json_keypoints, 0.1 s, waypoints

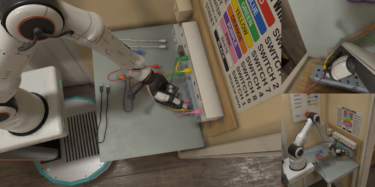R 672 -103 111, 75 -66 -6, -1 8 -100, 0, tips 21 52 177, 23 80 179, 10 64 89, -15 61 80, -31 59 72. Camera 451 -270 920, 7 32 -95, 97 -24 -1
{"arm": {"points": [582.6, -23.3, 118.4, 672.4, -103.5, 120.6, 672.1, -101.9, 100.6], "thumb": [21.2, 51.8, 177.4], "index": [22.8, 80.1, 179.3], "middle": [9.6, 63.8, 89.4], "ring": [-14.7, 61.4, 79.7], "little": [-31.5, 59.4, 72.2]}}

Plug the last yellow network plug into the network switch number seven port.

{"arm": {"points": [584.5, -23.6, 118.6, 674.4, -103.7, 120.9, 674.0, -102.2, 100.4], "thumb": [23.1, 71.7, 170.9], "index": [26.1, 59.3, 171.9], "middle": [9.6, 63.6, 89.0], "ring": [-14.2, 61.0, 80.0], "little": [-30.8, 59.4, 72.1]}}
